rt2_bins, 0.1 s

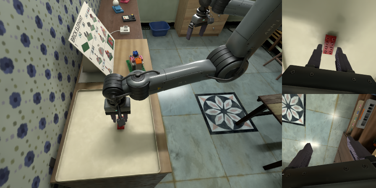R 463 7 127, 0 0 -100, 0 100 0, 94. L 164 641 49, 0 0 -100, 39 92 0, 37. Base. Camera -139 708 609, 54 -29 -79, -45 -89 3

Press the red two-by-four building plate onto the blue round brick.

0 128 128 128 128 128 128 0 128 128 125 128 128 128 154 128 128 128
